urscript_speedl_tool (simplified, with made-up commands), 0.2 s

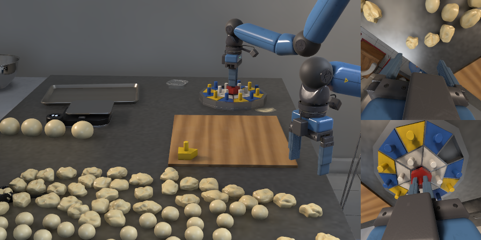R 214 570 2096, 0 100 0, 32 0 95, 14. L 312 523 1189, 0 100 0, -47 0 88, 94. Base. Camera 644, 0 33 94, 100 0 0

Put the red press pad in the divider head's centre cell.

right: speedl(in_tool([0.001, -0.008, 0.018, 0.00, 0.00, 0.00]), a=5)
right: rq_move(237)
left: speedl(in_tool([0.000, 0.000, 0.000, 0.00, 0.00, 0.00]), a=5)
left: rq_move(0)
set_base([0.000, 0.000, 0.00])
